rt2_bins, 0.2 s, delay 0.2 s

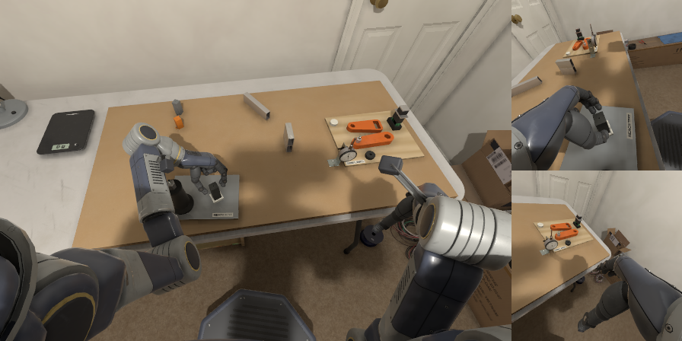R 340 -252 252, 13 13 -98, 70 -72 0, 96, tips 15 -12 123, 21 106 124, 4 106 125, -13 107 122, -28 104 102. L 442 182 82, -30 -26 -92, -62 79 -2, 40, tips 15 -19 125, 24 -74 125, 6 -74 126, -10 -40 66, -22 -39 59. Base. Head 7 57. Camera 103 9 715, 54 7 -84, 13 -99 0

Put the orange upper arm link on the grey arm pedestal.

0 128 128 128 128 128 128 0 128 128 128 128 128 128 128 128 128 128 128 128 128 128 128 127 128 144 136 110 129 147 128 128 128 128 128 128 128 128 128 128 128 128 128 128 128 128 128 128 128 128
